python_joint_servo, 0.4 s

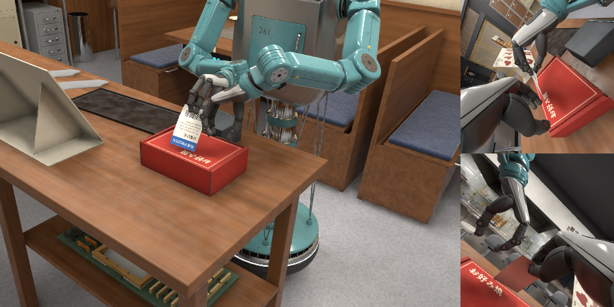R joints 39 8 -65 96 -48 -71 75, 567 7 178, 76 -2 -65, 65 -1 76, 0, tips 15 39 123, 21 49 125, 5 52 126. L joints 65 22 -46 69 76 -72 -58, 601 112 156, 21 0 -98, -12 99 -3, 36, tips 15 -22 124, 21 -72 125, 4 -73 125. Torso joints 332. Base. Camera 1404 637 630, -75 -46 -48, -55 83 6
right.servo_j([0.683, 0.131, -1.126, 1.682, -0.841, -1.235, 1.305])
right.gripper.move(0.000)
right.move_thumb(0.015, 0.039, 0.123)
right.move_index(0.021, 0.049, 0.125)
right.move_middle(0.005, 0.052, 0.126)
left.servo_j([1.129, 0.391, -0.812, 1.200, 1.325, -1.254, -1.017])
left.gripper.move(0.036)
left.move_thumb(0.015, -0.022, 0.124)
left.move_index(0.021, -0.072, 0.125)
left.move_middle(0.004, -0.073, 0.125)
torso.move(0.332)
base.move(0.000, 0.000, 0.000)

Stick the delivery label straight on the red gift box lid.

right.servo_j([0.626, 0.135, -1.160, 1.612, -0.942, -1.194, 1.414])
right.move_thumb(0.016, 0.047, 0.120)
right.move_index(0.020, 0.042, 0.122)
right.move_middle(0.005, 0.051, 0.125)
